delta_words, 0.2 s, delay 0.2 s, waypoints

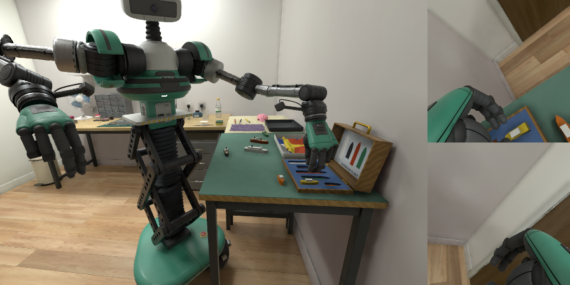R -275 147 332, 18 97 -17, 71 -25 -66, 21, tips 14 29 124, 24 65 125, 7 65 126, -10 40 66, -21 39 60. L 294 262 549, 7 97 24, 6 -24 97, 19, tips 15 -30 124, 23 -64 125, 7 -64 125, -10 -40 66, -21 -39 59. Base. Camera 347, -1 30 95, 100 4 0

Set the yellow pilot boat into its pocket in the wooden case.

R right 0 tipaway 0 open 1t500500500i500500500m500501499r500500500l501500500 L down 28 away 3 tipnear 10 cw 1 tipright 2 open 5t500503500i500497500m500497500r500500500l500500500 B500500499
